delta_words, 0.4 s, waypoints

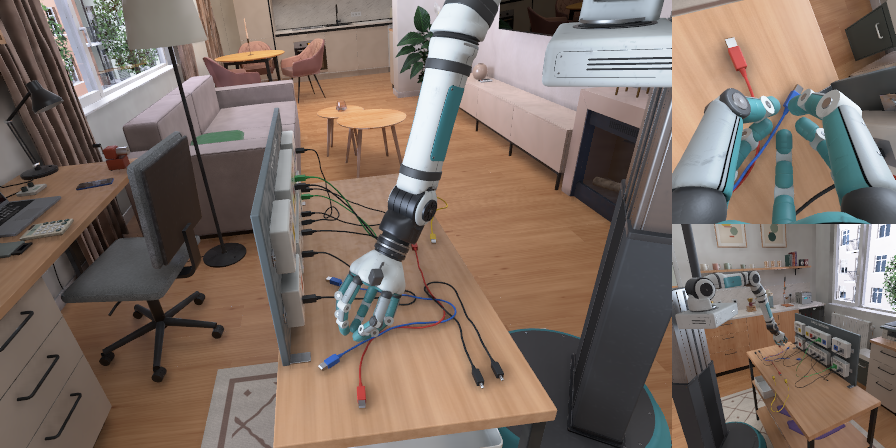R -15 533 564, -49 79 -38, -39 19 90, 24, tips 0 -20 147, 19 -6 147, 12 16 147, -12 17 146, -20 -6 147. Base. Camera 1410, -4 48 87, 100 9 0

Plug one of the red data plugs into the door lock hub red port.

R right 1 down 1 near 5 tipaway 0 open 1t500500500i500500500m500500500r500500500l500500500 B473543500
